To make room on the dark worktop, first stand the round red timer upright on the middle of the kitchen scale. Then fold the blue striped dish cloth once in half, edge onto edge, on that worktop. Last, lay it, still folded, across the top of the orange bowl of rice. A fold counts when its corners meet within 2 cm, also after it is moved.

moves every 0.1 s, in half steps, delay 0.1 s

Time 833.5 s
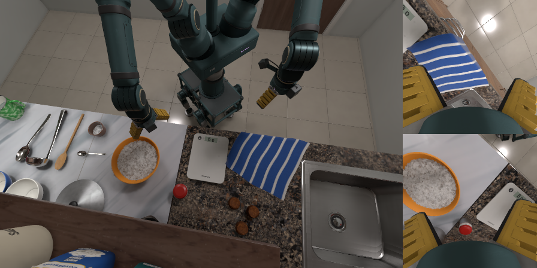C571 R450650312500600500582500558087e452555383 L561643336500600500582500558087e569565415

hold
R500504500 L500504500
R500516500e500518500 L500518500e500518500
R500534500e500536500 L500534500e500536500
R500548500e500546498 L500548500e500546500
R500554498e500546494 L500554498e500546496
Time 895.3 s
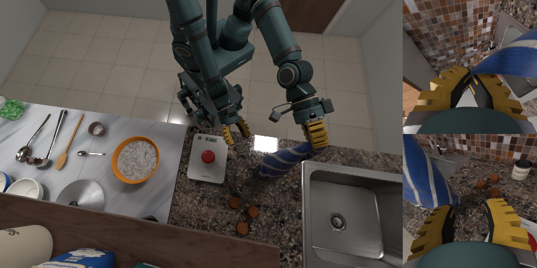C571 R530658302540539417411497455042e481572385 L574617284528531409528588539000e535593408

R547528517485500491500e556522466 L499478482524508472500
R547528517485500489500e556526464 L499478482524508472500
R547528517485502489500e553530462 L499478484524510472500
R535522512489502493500e540526471 L501484488517506479500
Re519514487 L502492494507504489500
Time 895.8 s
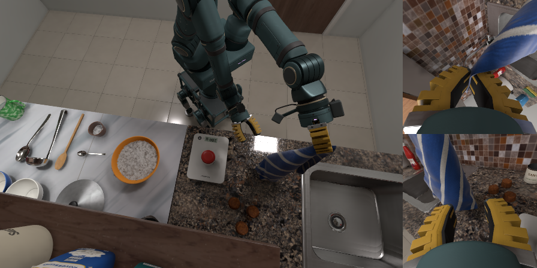C571 R542665306542524412410500457042e495578376 L573611279531543415551567553000e535602401

R502502502
L498498502
hold
hold
hold
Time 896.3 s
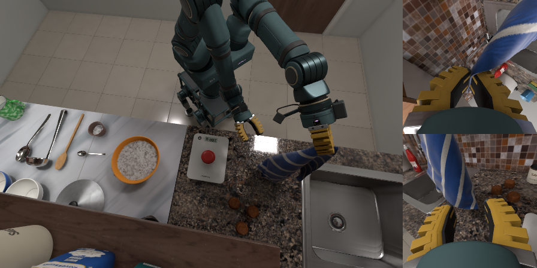C571 R544667307542521412410500457042e498580374 L573610279531545416555563554000e536603400

R500498500
hold
hold
hold
hold
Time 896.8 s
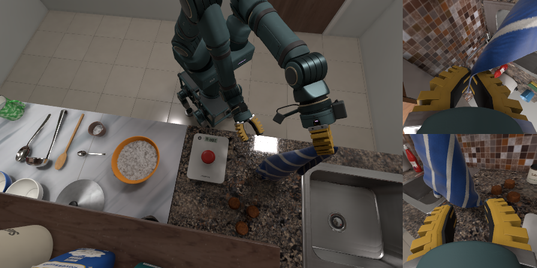C571 R544667307542521412410500457042e497580374 L573610279531545416555563554000e536603400

hold
hold
hold
hold
hold
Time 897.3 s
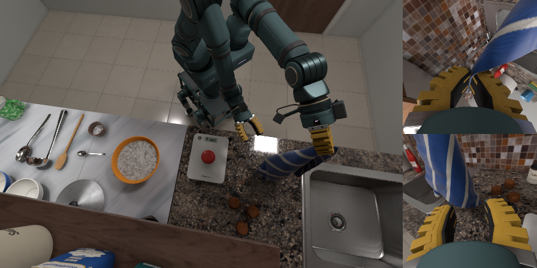C571 R544667307542521412410500457042e497580374 L573610279531545416555563554000e536603400

hold
hold
hold
hold
hold
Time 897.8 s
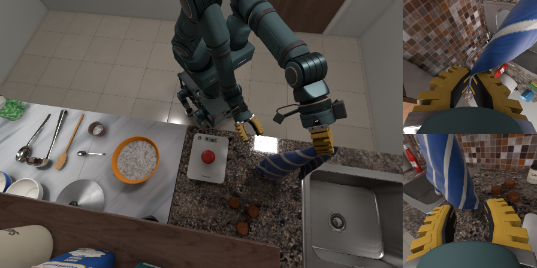C571 R544667307542521412410500457042e497580374 L573610279531545416555563554000e536603400

hold
hold
hold
hold
hold
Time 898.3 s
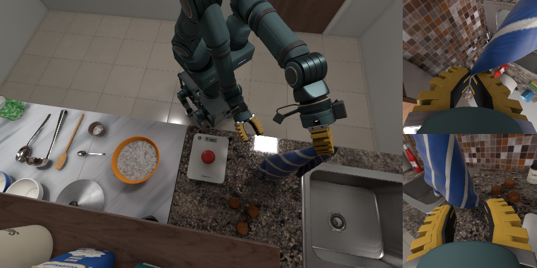C571 R544667307542521412410500457042e497580374 L573610279531545416555563554000e536603400

hold
hold
hold
hold
hold
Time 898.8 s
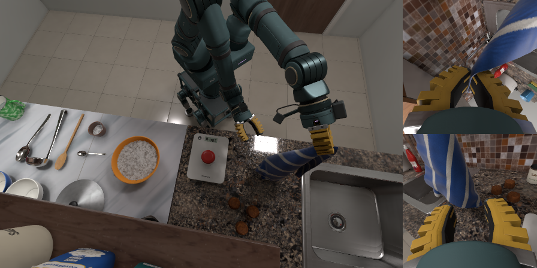C571 R544667307542521412410500457042e497580374 L573610279531545416555563554000e536603400

hold
hold
hold
hold
hold
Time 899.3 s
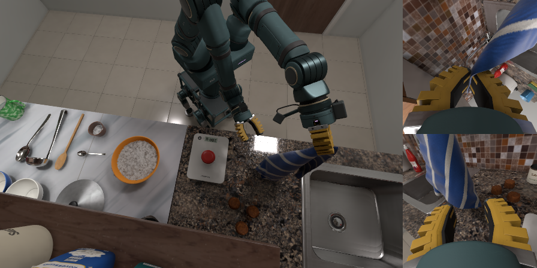C571 R544667307542521412410500457042e497580374 L573610279531545416555563554000e536603400

hold
hold
hold
hold
hold
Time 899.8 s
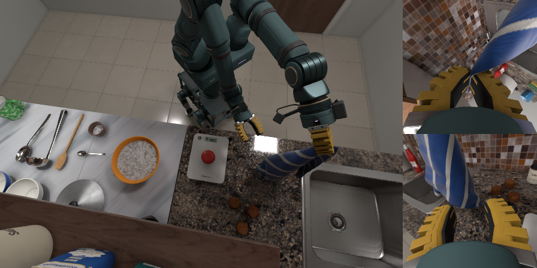C571 R544667307542521412410500457042e497580374 L573610279531545416555563554000e536603400

hold
hold
hold
hold
hold
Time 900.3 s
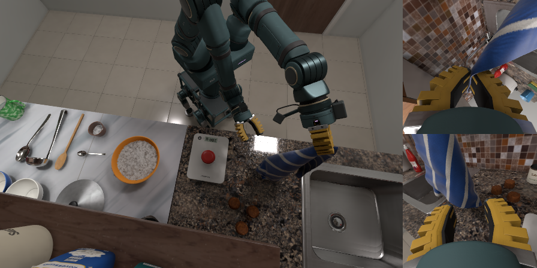C571 R544667307542521412410500457042e497580374 L573610279531545416555563554000e536603400

hold
hold
hold
hold
hold
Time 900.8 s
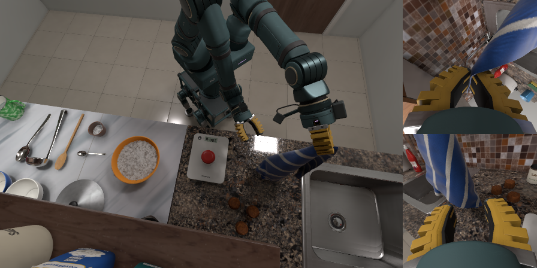C571 R544667307542521412410500457042e497580374 L573610279531545416555563554000e536603400

hold
hold
hold
hold
hold
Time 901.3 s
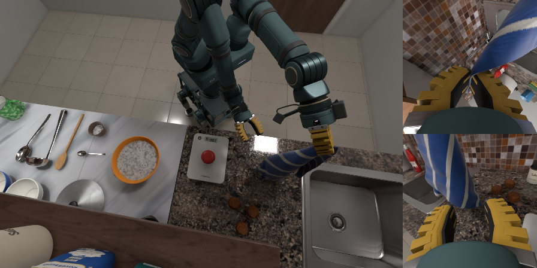C571 R544667307542521412410500457042e497580374 L573610279531545416555563554000e536603400

hold
hold
hold
hold
L496498504499492514500
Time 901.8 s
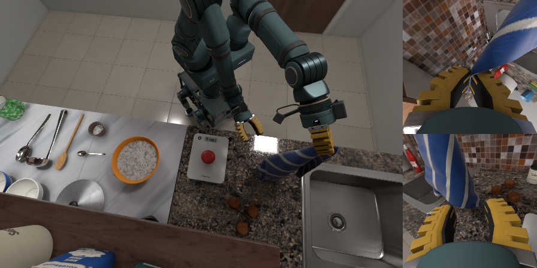C571 R544667307542521412410500457042e497580374 L573610279531545416555563554000e536603400

L492496507496482526500
L491494509492478533500
L491494509492478533500
L493494511492480533500
L493496511492480531500
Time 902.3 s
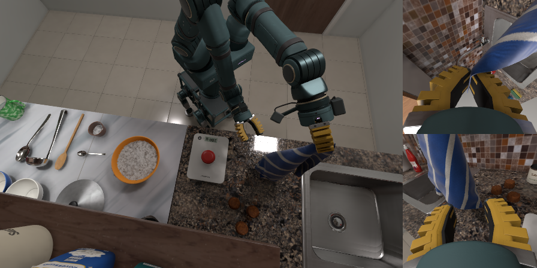C571 R544667307542521412410500457042e497580374 L572609280533548419533575557000e534604400

L493496509492480531500
L491496509492480533500
L491496509492480533500
L493494511492478533500
L491494509494478530500
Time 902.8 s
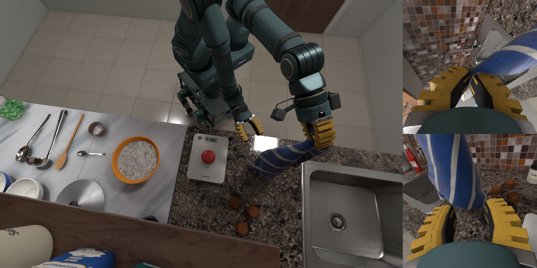C571 R544667307542521412410500457042e497580374 L569608283533552421499584554000e532604400

L491496509494478532500
L493496509492480533500
L493494509492480533500
L493494509492480533500
L491496509492480533500
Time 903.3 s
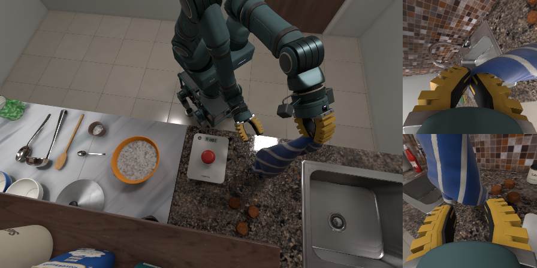C571 R544667307542521412410500457042e497580374 L567607285532557424461581544000e531604401

L491496511492478533500
L491494511492480531500
L492494507494484525500
L496498504497490516500
L496498504499492512500
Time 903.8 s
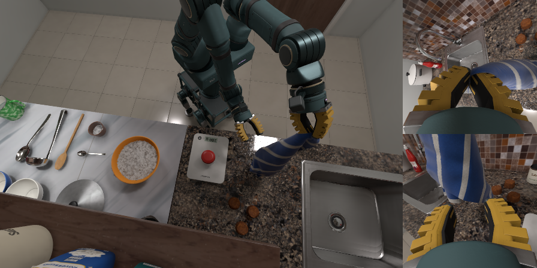C571 R544667307542521412410500457042e497580374 L565606288529560425436570531000e530603402

L496498506497492512500
L494496506497492512500
L496498504497492512500
L498498502499494508500
hold
